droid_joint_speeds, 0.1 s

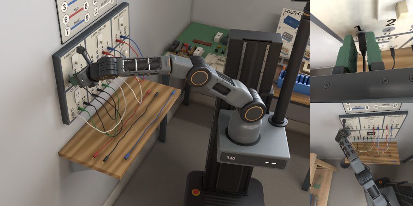R joints 73 46 44 -42 46 -128, 187 -711 341, -25 -81 -53, -95 30 0, 18. Torso joints 466. Base. Camera 1388 -237 1213, -78 -10 -62, -15 99 3

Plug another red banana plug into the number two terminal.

[-0.05, -0.64, 0.85, -0.13, 0.04, 0.37, 0.74, 0.000, 0.000, 0.000, 0.00]
